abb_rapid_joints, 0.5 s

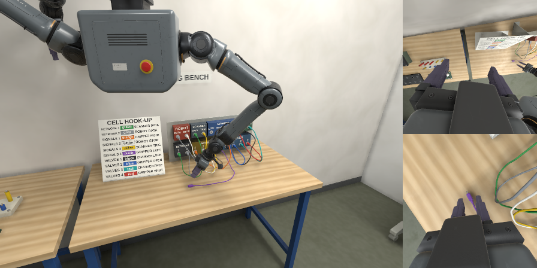R joints -13 62 -62 107 -13 -12 4, 115 -205 89, 7 53 -85, 99 -12 0, 29. L joints 38 137 -11 135 -77 47 123, 243 438 685, 10 -1 -99, 2 -100 2, 94. Torso joints 701. Base. Camera -850 -263 714, 93 2 -38, 2 -100 0
T_ROB_R: MoveAbsJ [-13.4,61.7,-61.9,106.8,-13.0,-11.6,3.6], vmax, fine, tool0;
T_ROB_R: g_MoveTo 28.7;
T_ROB_L: MoveAbsJ [37.8,137.0,-11.4,134.8,-76.8,47.2,123.2], vmax, fine, tool0;
T_ROB_L: g_MoveTo 94.0;
Set_torso [700.7];
Set_base [0.0,0.0,0.0];

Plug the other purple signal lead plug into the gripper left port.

T_ROB_R: MoveAbsJ [-9.6,57.2,-65.2,101.7,-15.4,-11.7,0.8], vmax, fine, tool0;
T_ROB_L: MoveAbsJ [37.9,136.9,-11.5,134.8,-76.7,47.1,123.2], vmax, fine, tool0;
